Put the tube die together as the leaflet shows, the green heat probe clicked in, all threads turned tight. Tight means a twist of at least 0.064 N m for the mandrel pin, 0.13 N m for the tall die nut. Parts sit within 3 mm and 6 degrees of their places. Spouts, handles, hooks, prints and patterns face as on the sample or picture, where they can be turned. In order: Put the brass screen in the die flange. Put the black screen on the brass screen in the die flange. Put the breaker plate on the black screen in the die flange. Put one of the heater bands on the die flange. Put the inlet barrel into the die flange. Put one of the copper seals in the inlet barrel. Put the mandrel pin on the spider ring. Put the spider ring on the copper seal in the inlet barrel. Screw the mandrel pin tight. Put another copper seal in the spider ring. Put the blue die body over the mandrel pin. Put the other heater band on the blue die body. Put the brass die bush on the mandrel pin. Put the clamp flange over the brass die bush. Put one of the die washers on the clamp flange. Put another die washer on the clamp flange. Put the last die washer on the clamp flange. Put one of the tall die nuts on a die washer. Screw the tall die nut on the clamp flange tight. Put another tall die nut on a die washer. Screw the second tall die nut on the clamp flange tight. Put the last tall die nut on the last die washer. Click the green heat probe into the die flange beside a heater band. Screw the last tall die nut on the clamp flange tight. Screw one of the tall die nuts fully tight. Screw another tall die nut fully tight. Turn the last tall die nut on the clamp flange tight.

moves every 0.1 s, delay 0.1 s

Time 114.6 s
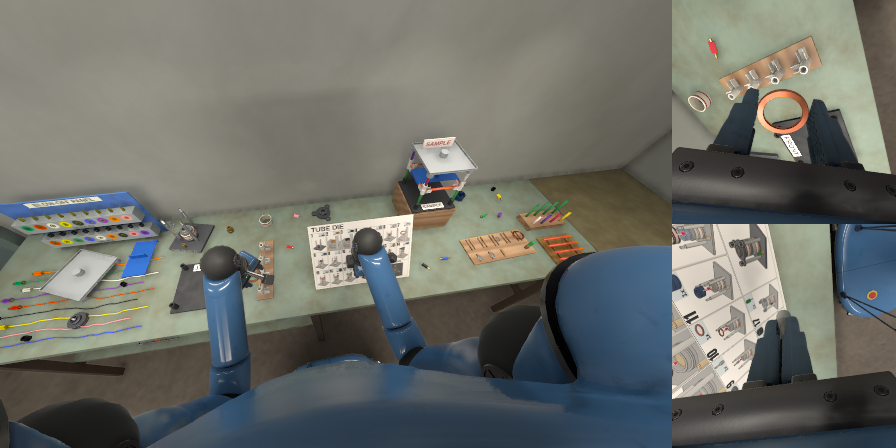C555 R520686332497600508513508401006e551656258 L436670321497596529453524415049e446656237

B494550521
B494548520
B494546520
B494544519
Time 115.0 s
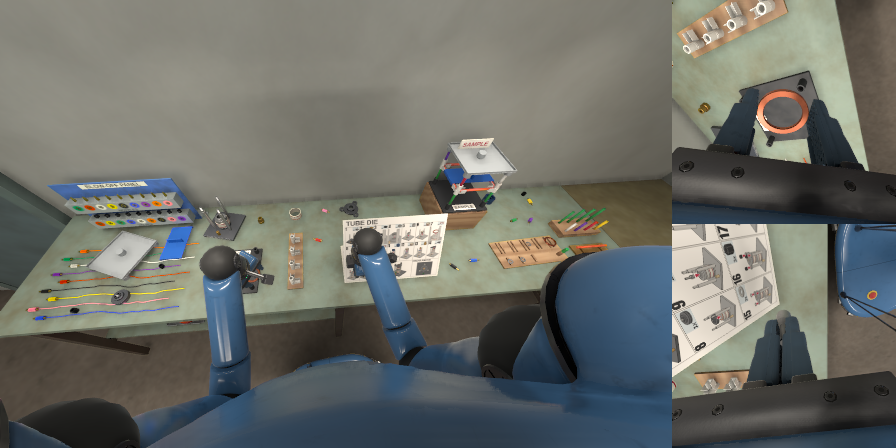C555 R520686332497600508513508401006e551656258 L436670321497596528454524415049e446656237

B495542518
B495541517
B496538516
B496536515
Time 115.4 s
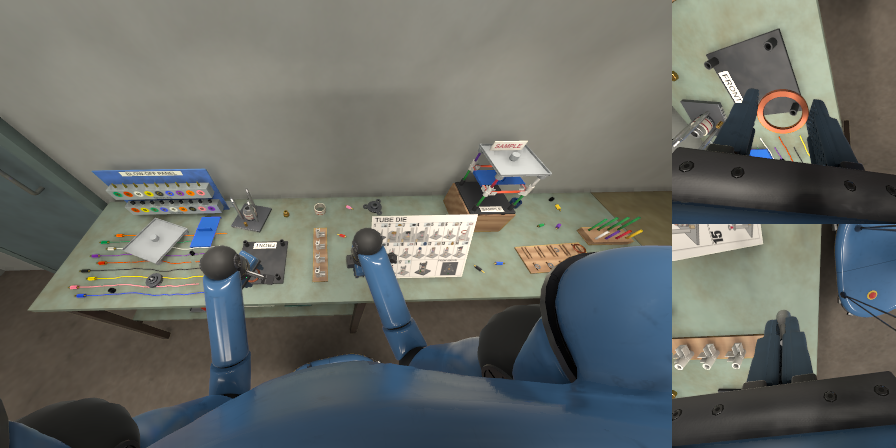C555 R520686332497600508513508401006e550656258 L436670321497596529453524415049e446656237

B496533514
B496531513
B497528512
B497525511
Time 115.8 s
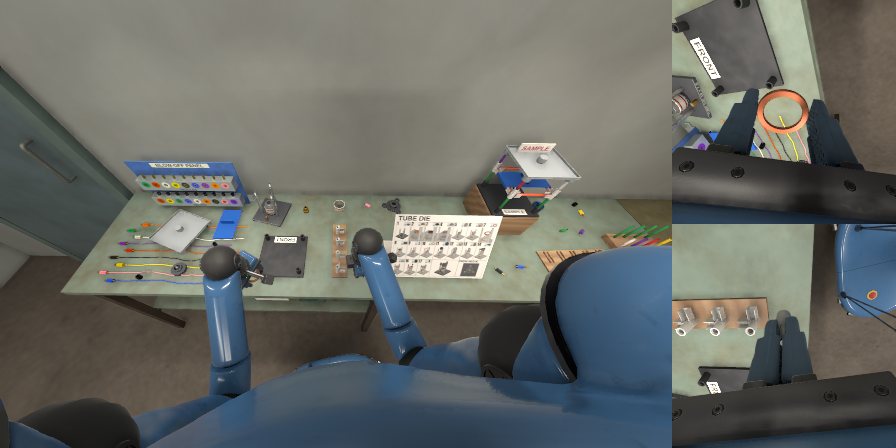C555 R520686332497600508513508401006e551656258 L436670321497596528454524415049e446656237

B497522509
B498519508
B498516507
B498514506
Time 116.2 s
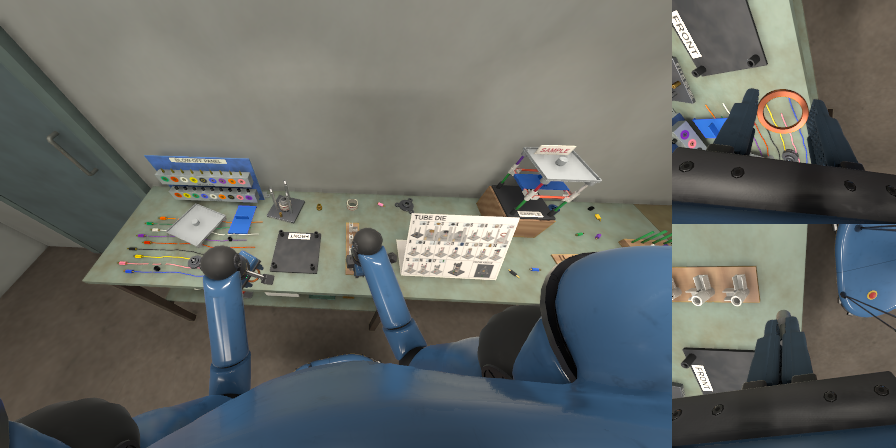C555 R520686332497600508513508401006e551656258 L436670321497596529454524415049e446656237

B499511504
B500508503
hold
B500501501
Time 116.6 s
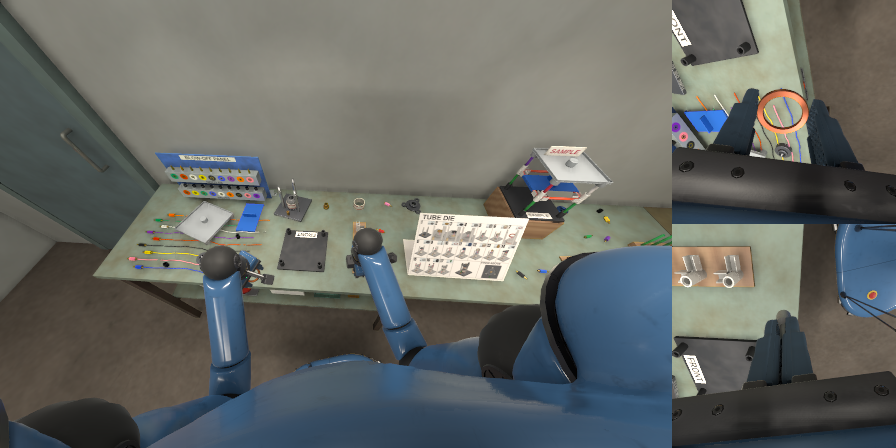C555 R520686332497600508513508401006e551656258 L436670321497596529454524415049e446656237

B502501500
B506502500
B512503500
B517504500
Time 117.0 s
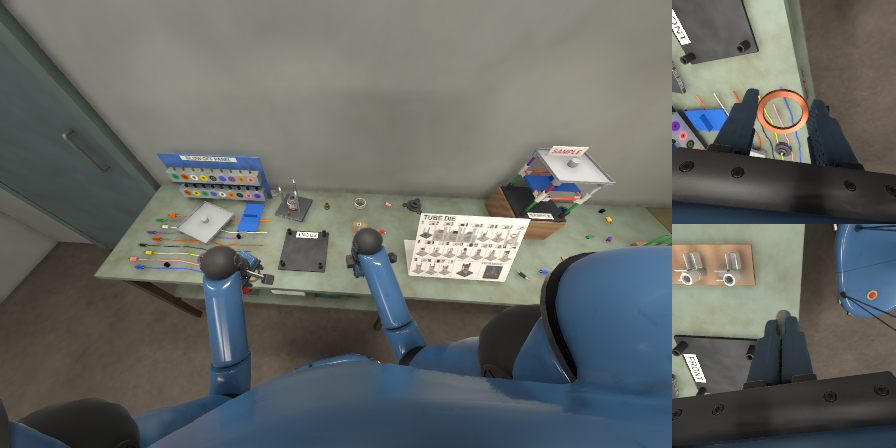C555 R519686332497600508513509401006e550656259 L435670321496596529453524415049e445656238

B521505500
B524506500
B527507500
B530508500
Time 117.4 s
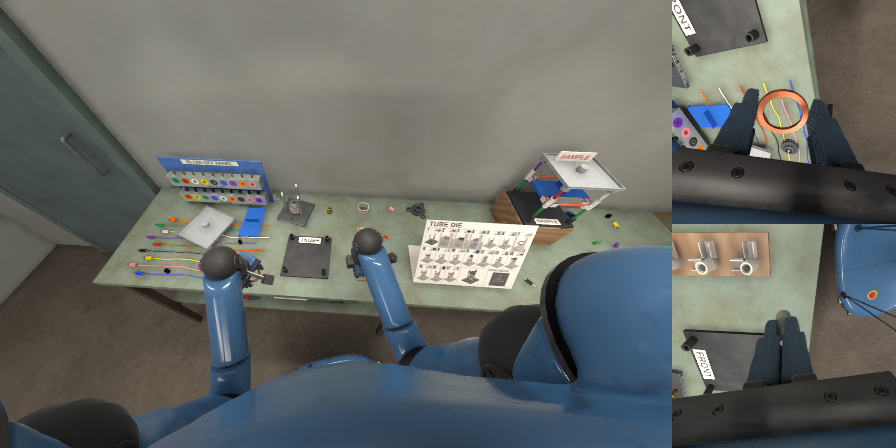C555 R520686332497600508513508401006e551656258 L436670321497596529453524415049e446656237

B533508500
B536508500
B538509500
B539509500
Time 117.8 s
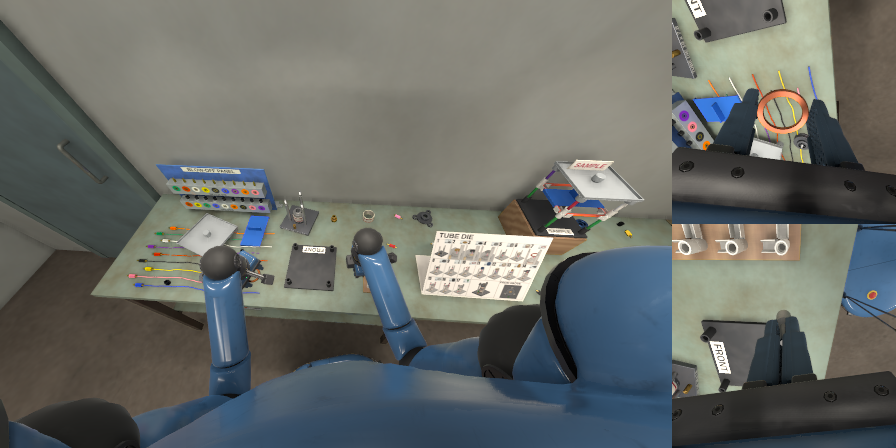C555 R520686332497600508513509401006e550656259 L436670321497596529453524415049e446656238

B539509499
B539509499
B539510500
B538510500
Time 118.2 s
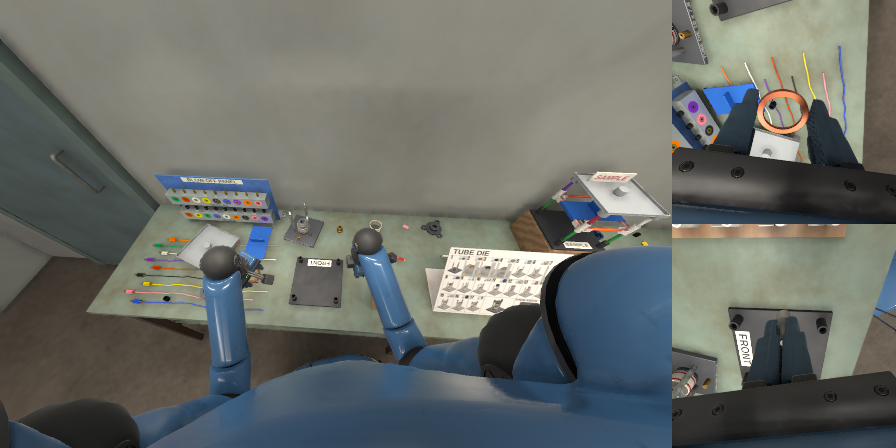C555 R520686332497600508513508401006e550656258 L436670321497596528453524415049e446656237

B537509500
B535508500
B532508500
B529507500
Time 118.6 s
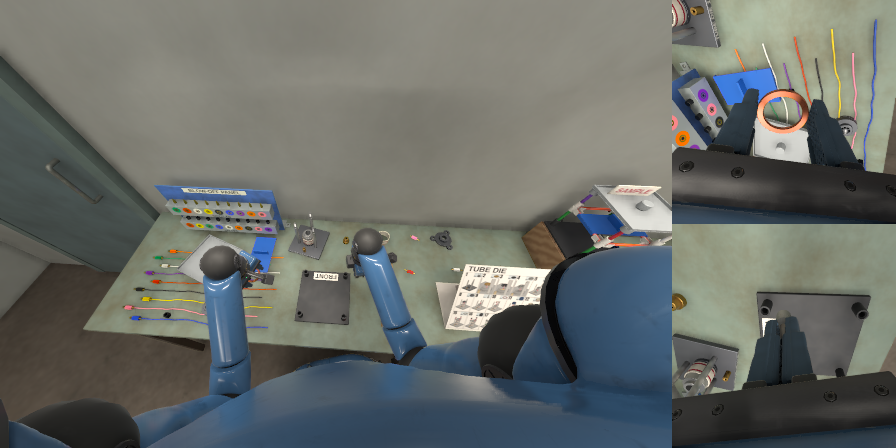C555 R520686332497600508513508401006e551656258 L436670321497596528454524415049e446656237

B526506500
B523505500
B518505500
B514504500
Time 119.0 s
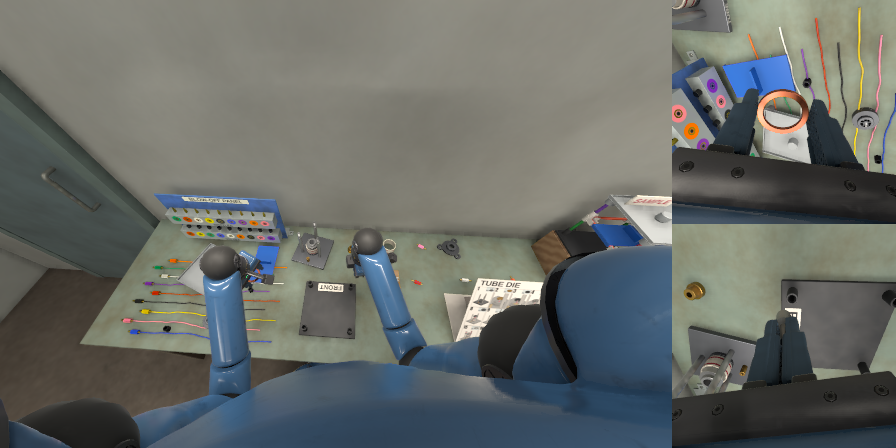C555 R520686332497600508513508401006e550656258 L436670321497596528453524415049e446656237

B510502500
B506501500
hold
hold
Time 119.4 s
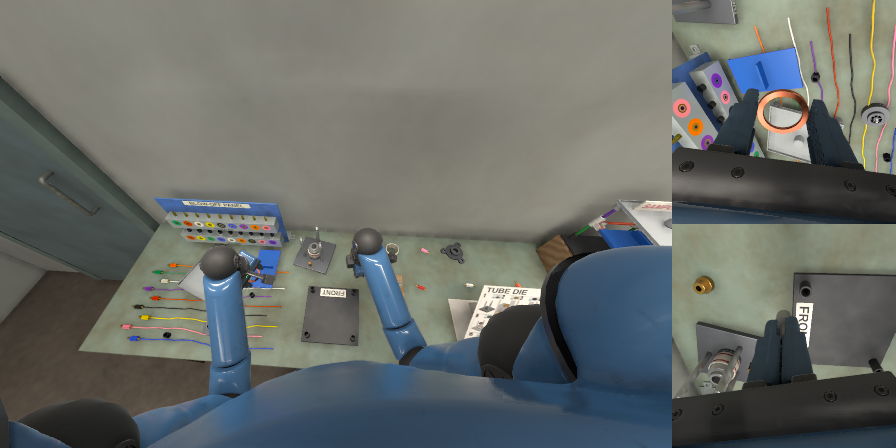C555 R520686332497600508513508401006e551656258 L436670321497596528454524415049e446656237

hold
hold
hold
hold
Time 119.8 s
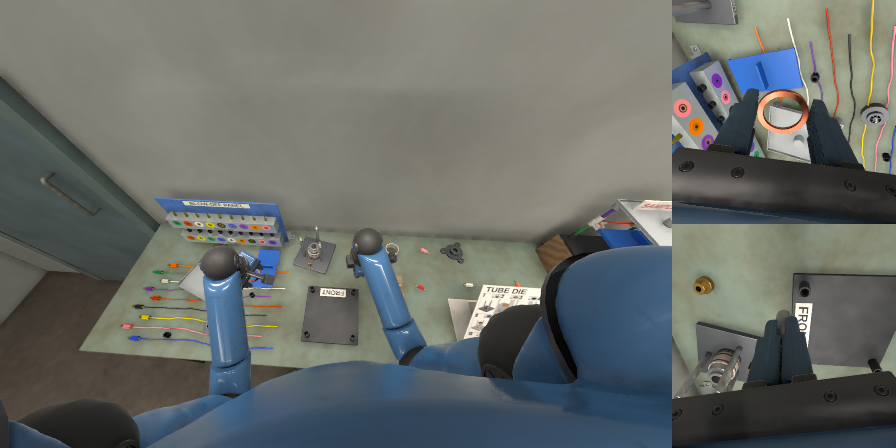C555 R519686332497600508513508401006e550656259 L436670321497596529453524415049e446656237

L504501505499501500500
L509502510499503500500
L515503518498505501500
L521505526496506501500
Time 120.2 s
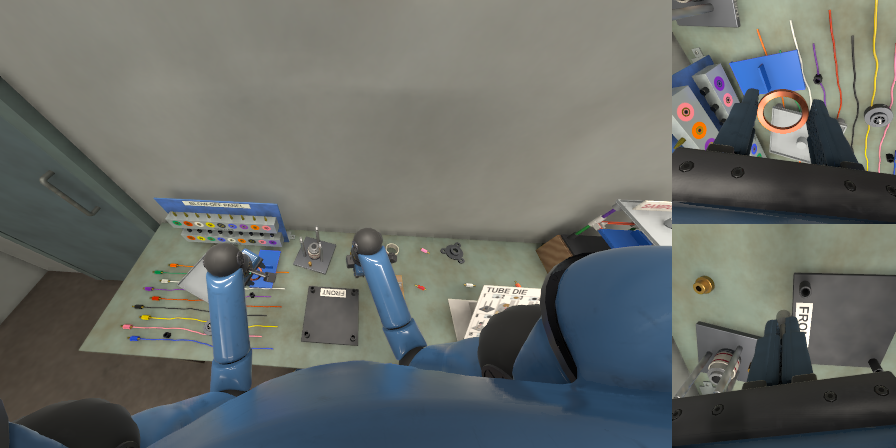C555 R520686332497600508513508401006e550656258 L438670323497596528452523415049e446656239

L527506532495508500500
L530507536495509500500
L531507536495508501500
L531506536495507501500
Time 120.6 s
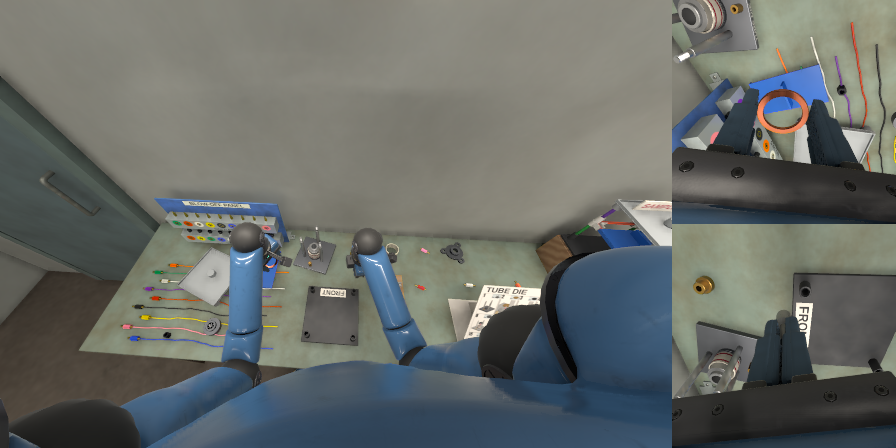C555 R520686332497600508513508401006e550656258 L448673337499598521442516420049e447654254

L532506535495507500500
L532506534495507500500
L532507534495506501500
L531509533495506501500
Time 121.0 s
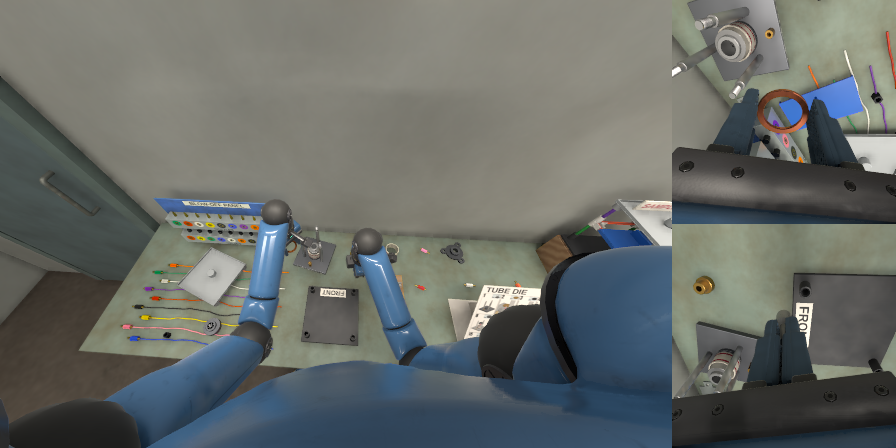C555 R520686332497600508513508401006e550656258 L462677352499599512434509426049e452647272

L529511530495506501500
L525511526495505501500
L518508518497503500500
L511505510
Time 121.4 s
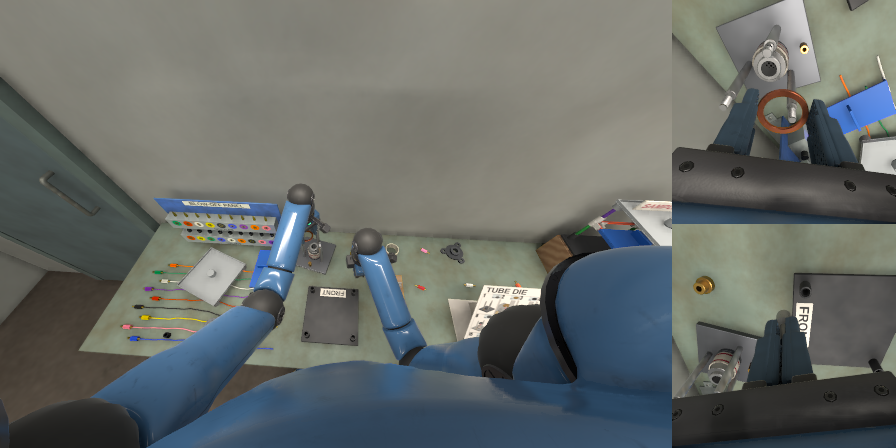C555 R520686332497600508513508401006e550656258 L475681366498600503427501431049e459637287

L505503504500501500500
hold
hold
hold
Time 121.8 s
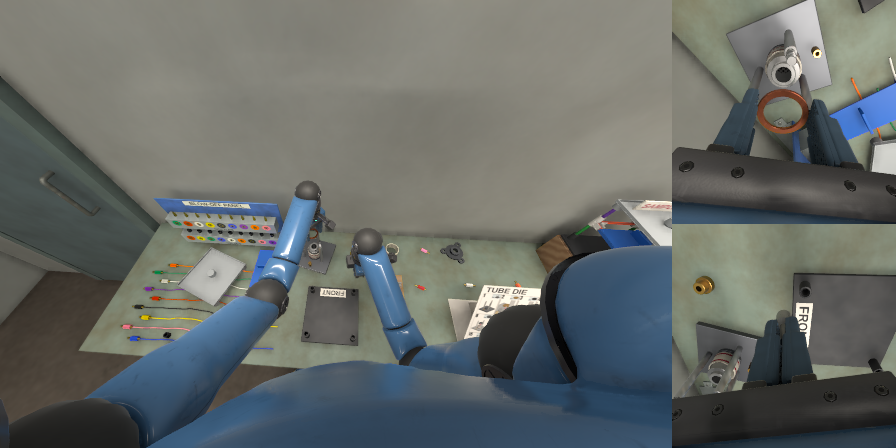C555 R520686332497600508513508401006e550656258 L478683369498600502426500432049e461634290

L501506500
L502514500
L501526499
L500536499
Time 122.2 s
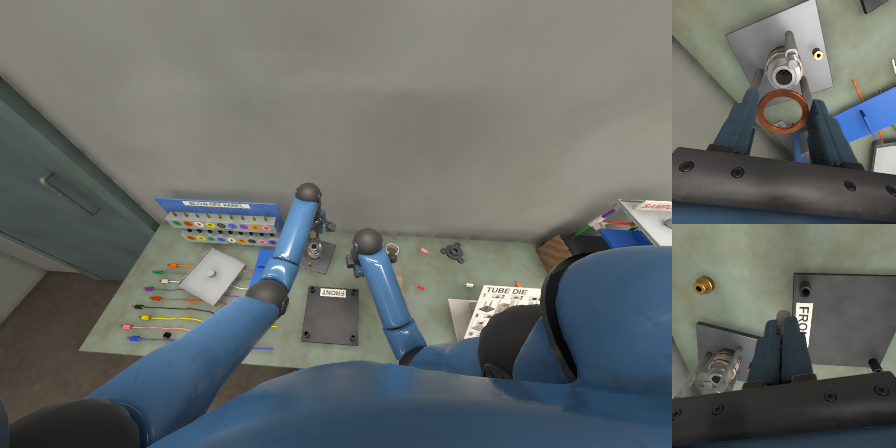C555 R520686332497600508513508401006e550656258 L478686369498600502426500432049e461635290

L500540500
L500537500
L500527500
L500517500
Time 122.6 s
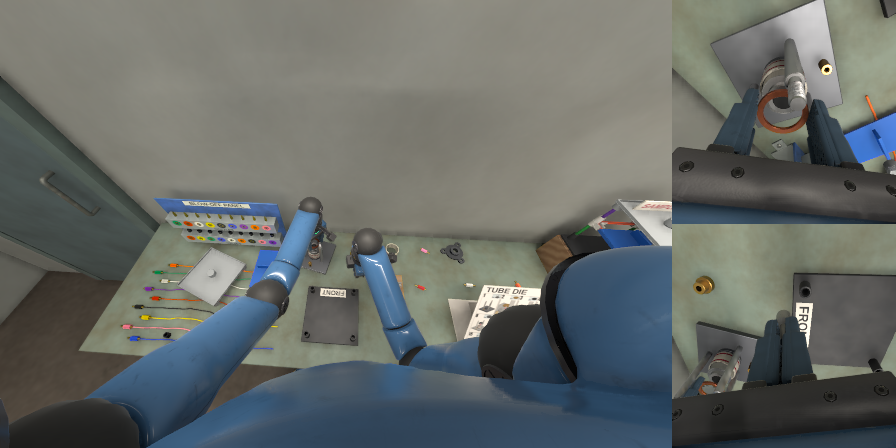C555 R520686332497600508513508401006e550656258 L478703369498600502426500432049e461634290

L500511500
L500509499
hold
L500501500
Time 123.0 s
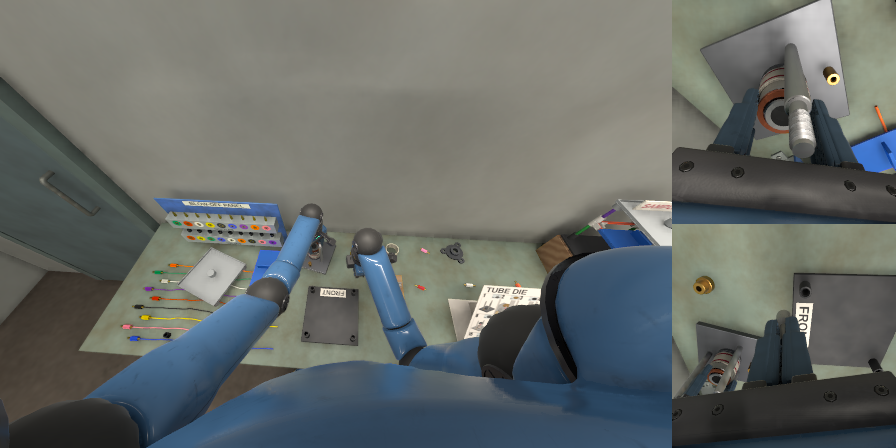C555 R520686332497600508513508401006e550656258 L478709369498600502426500432049e461633291

hold
hold
L500501500500501500510
L500501500500501500506
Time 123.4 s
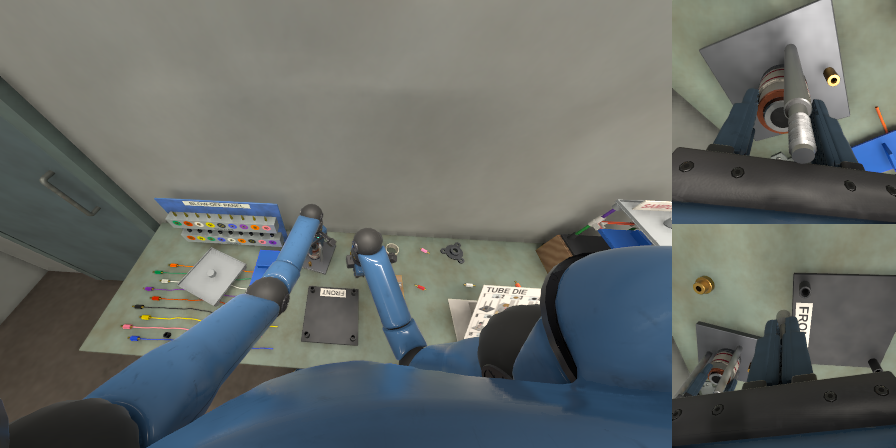C555 R520686332497600508513508401006e550656258 L478709369498600502426500432049e461633291

hold
hold
hold
hold
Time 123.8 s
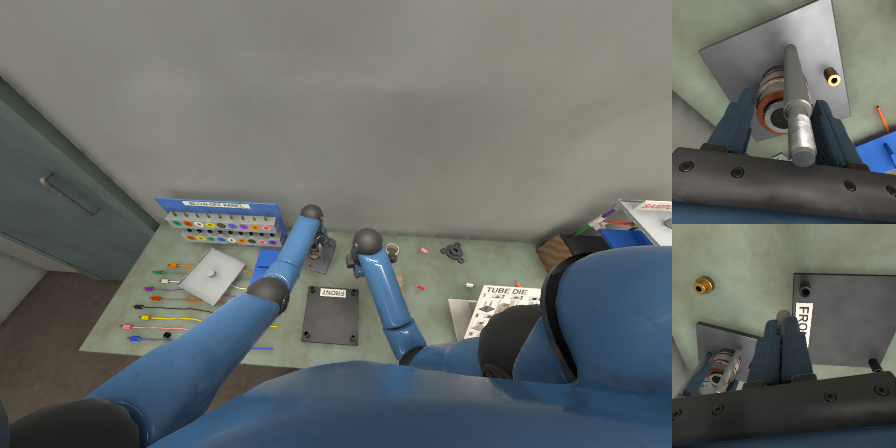C555 R520686332497600508513508401006e550656258 L478709369498600502426500433055e461633291

L500496500
L500490500
L500479499
L500465499
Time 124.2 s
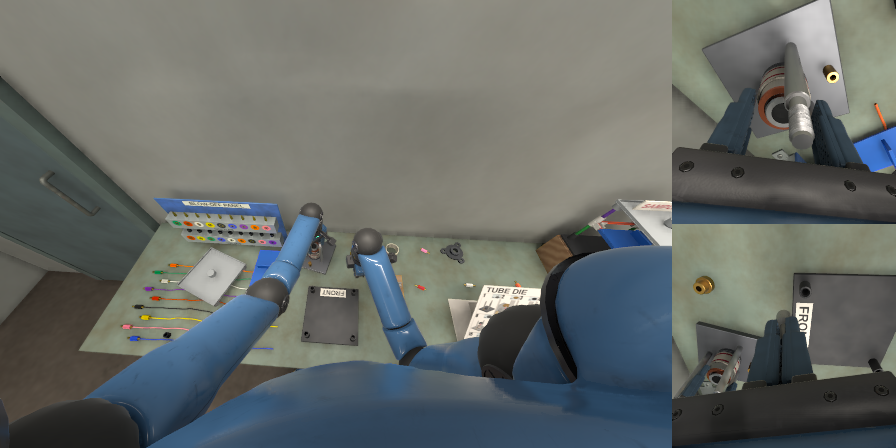C555 R520686332497600508513508401006e550656258 L478706369498600503426500433055e461634291

L500455500
L500451500
L493455494500499500497
L480466485
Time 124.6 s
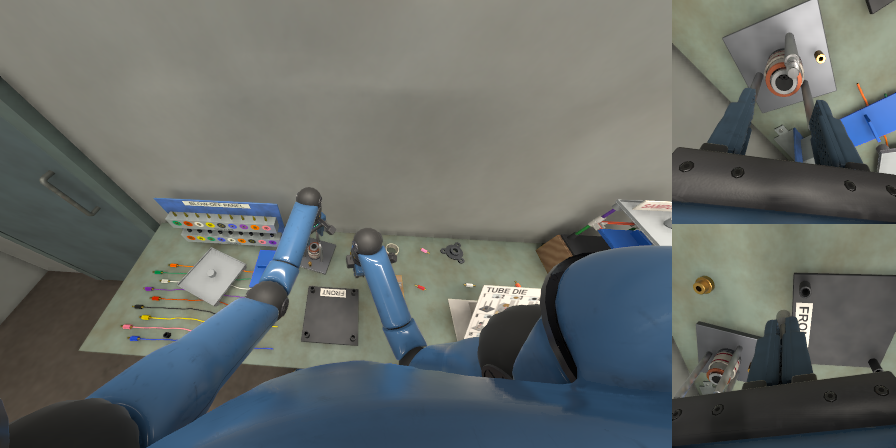C555 R520686332497600508513508401006e550656258 L478686368498600503426501433055e460635289

L468479476501500499500
L461489470
L458497468501501500500
L458504468
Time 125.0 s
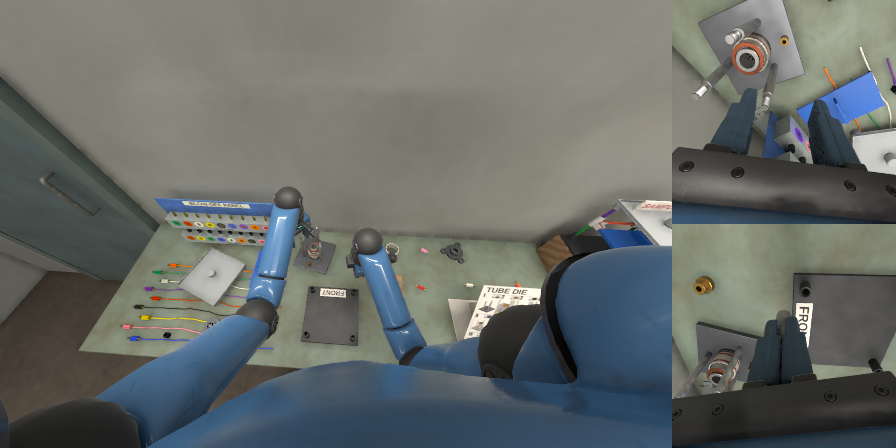C555 R520686332497600508513508401006e550656258 L464678358499600505426503433052e454642281

L459510468501500501500
L460513468
L461515468500501501500
L461517469500501501500
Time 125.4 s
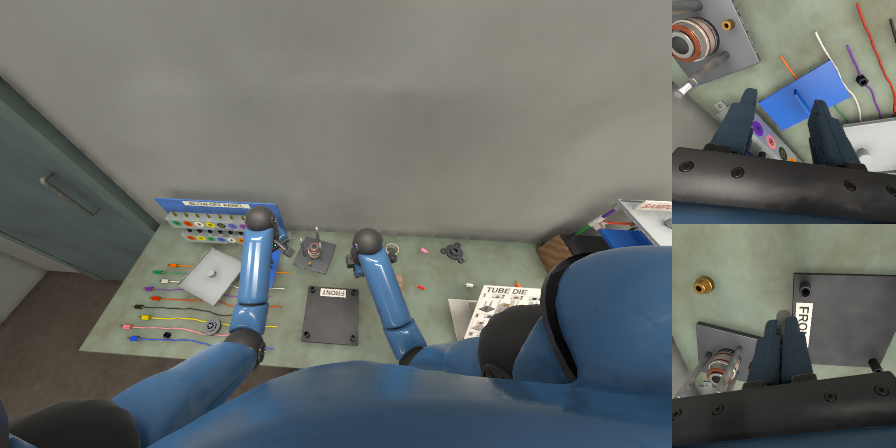C555 R520686332497600508513508401006e550656258 L446683343499600507425503434052e447650266

L461517469
L461517469500500501500
L461518469500500502500
L462519470
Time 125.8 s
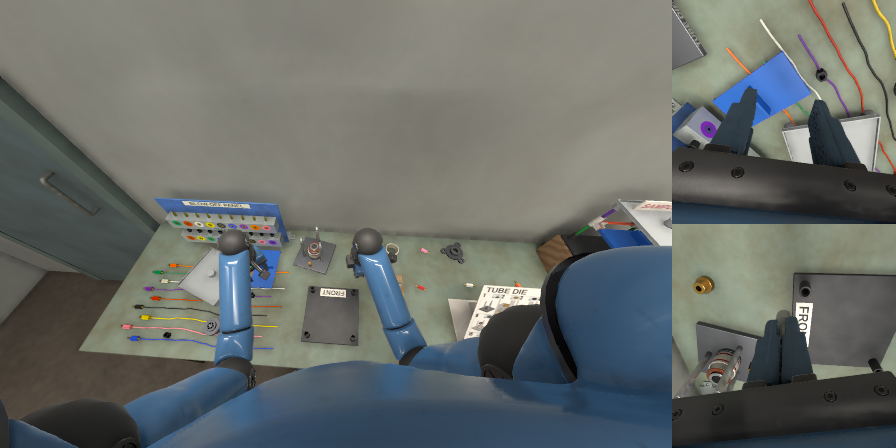C555 R520686332497600508513508401006e550656258 L429690329498600507425503434052e444654251

L462518470
L462518469500500501500
L462518469500500502500
L462519470
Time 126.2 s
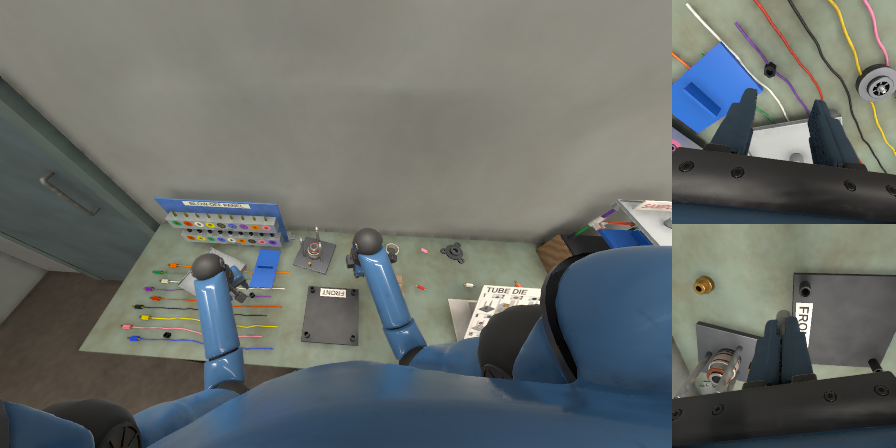C555 R520686332497600508513508401006e550656258 L412699316497600507425502434052e444656240

L462519470
L462518469500499502500
L463518470
L466517473
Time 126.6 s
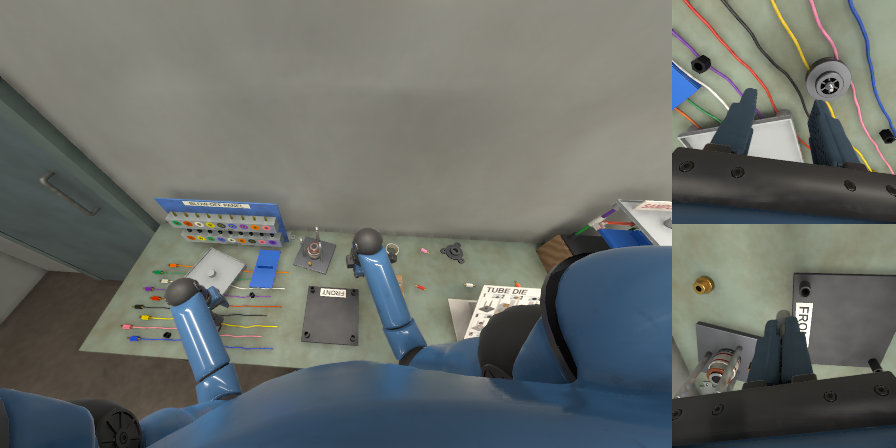C555 R520686332497600508513508401006e550656258 L396707302495600508425501434052e446656234

L473514478
L481509485
L490504492500499501500
L496501497
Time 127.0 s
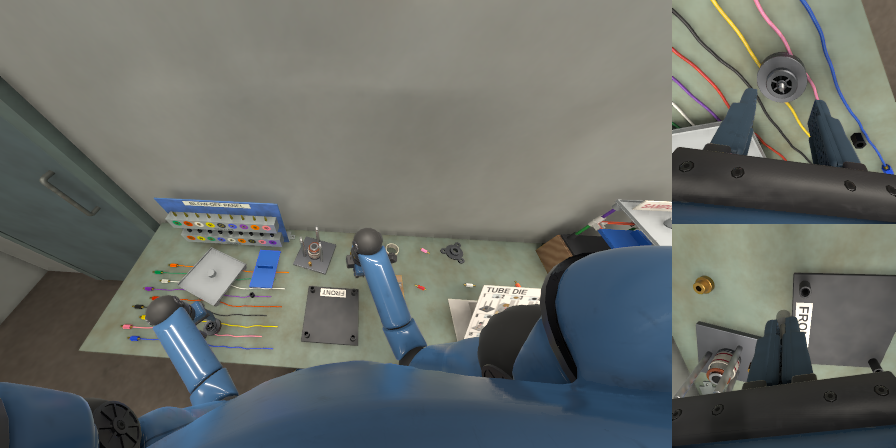C555 R520686332497600508513508401006e550656258 L385712293494600508425501434052e446656233

L500500499500500501500
hold
hold
hold
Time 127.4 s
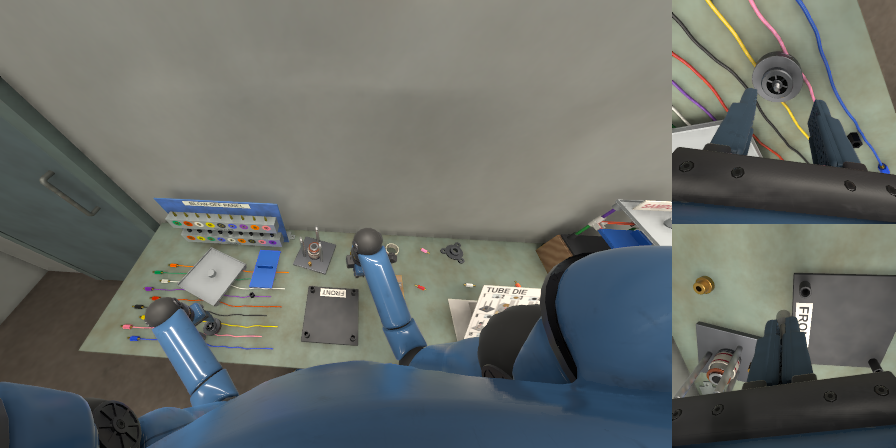C555 R520686332497600508513508401006e550656258 L385712293493599508425500433052e446656233

L503506502
L505512503
L505517503
L504519502
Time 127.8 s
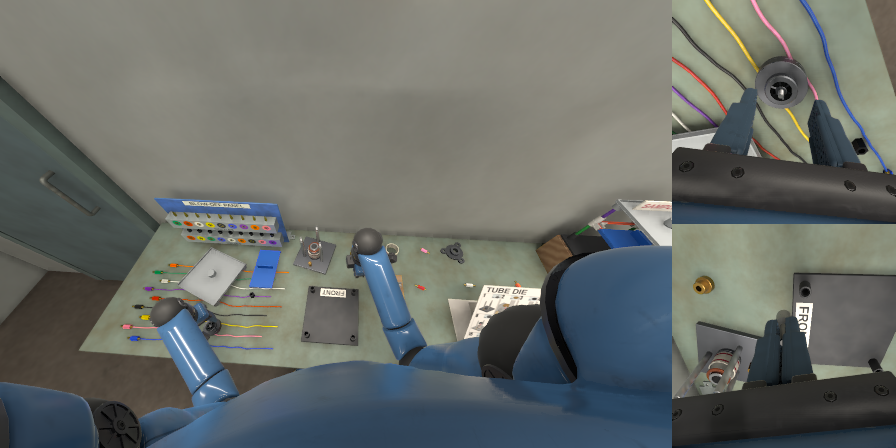C555 R520686332497600508513508401006e550656258 L386716294493599508425500433052e447656232

L502518500
L500514500
L500508500
hold
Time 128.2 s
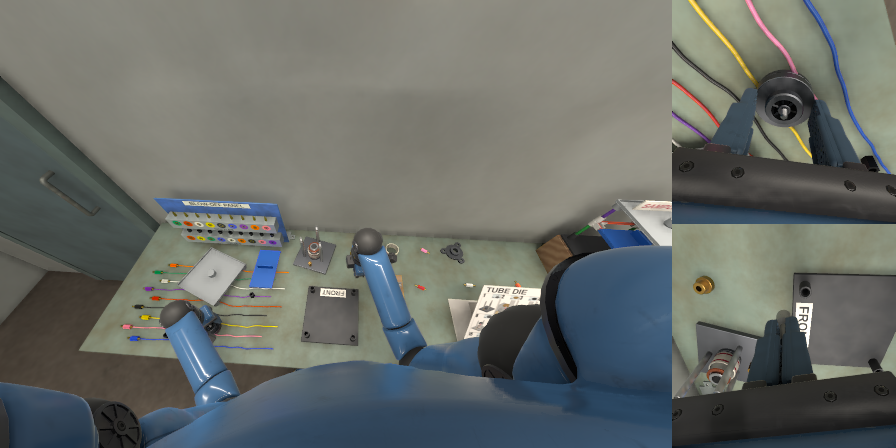C555 R520686332497600508513508401006e550656258 L387723294493599508425500433052e447656233

L500500500500500500473
hold
hold
hold
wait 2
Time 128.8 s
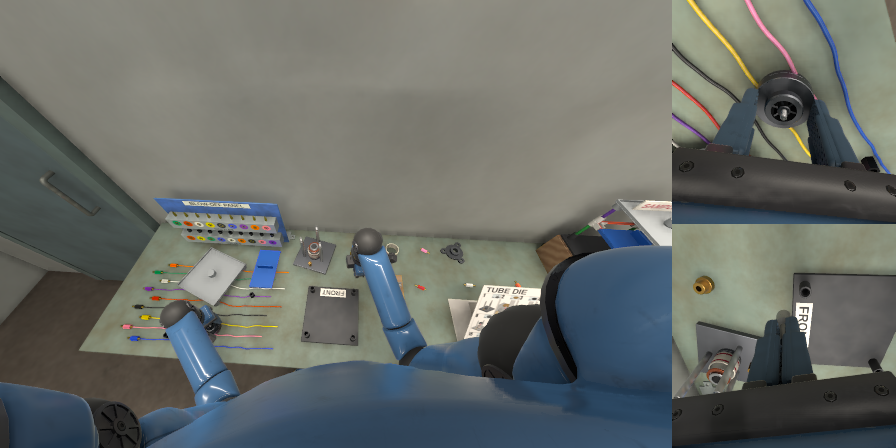C555 R520686332497600508513508401006e550656258 L387723294493599508425500433042e446656233

hold
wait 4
L500494500
L502485501
L507473506
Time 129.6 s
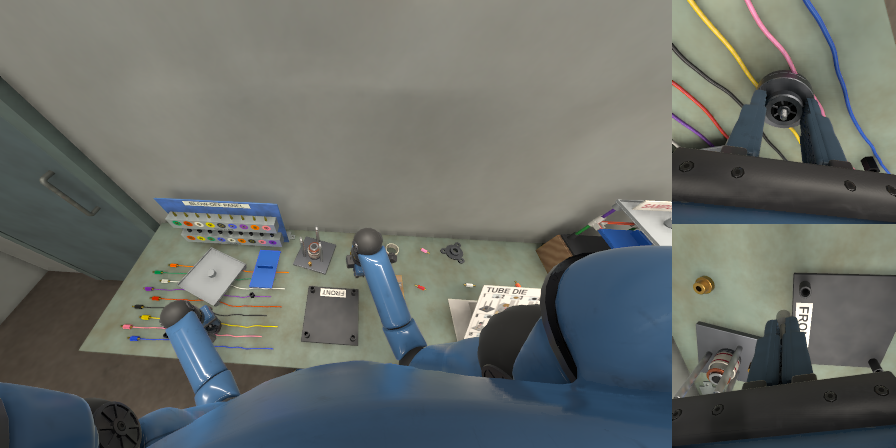C555 R520686332497600508513508401006e550656258 L387722294493599508425500433036e447656232

L514465513
L524464520501500500500
L532467527
L535471530
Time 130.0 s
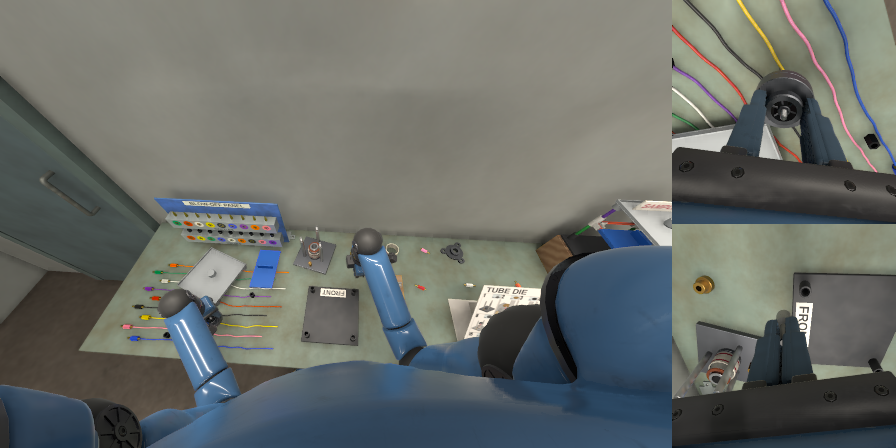C555 R520686332497600508513508401006e550656258 L393709299493599508426500433036e447656232

L536473532501500499500
L537475532
L538476532502500499500
L538477533
